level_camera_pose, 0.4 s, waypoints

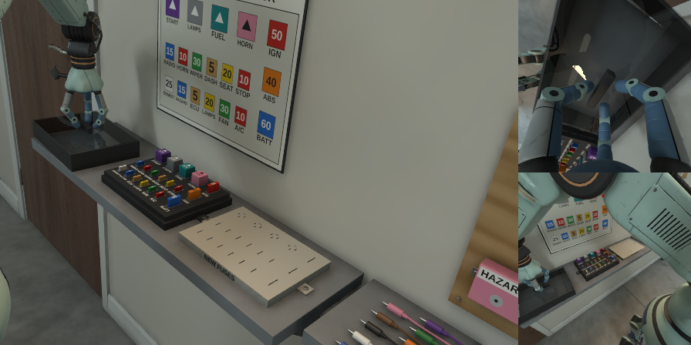R -414 481 1189, 0 100 0, 74 0 67, 37, tips 0 -26 147, 23 13 147, -23 14 147. Base. Camera 552, 5 44 90, 99 -11 0
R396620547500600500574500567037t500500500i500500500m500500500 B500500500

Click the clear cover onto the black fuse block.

R396621547500600500574500567020t500505500i491495500m509495500
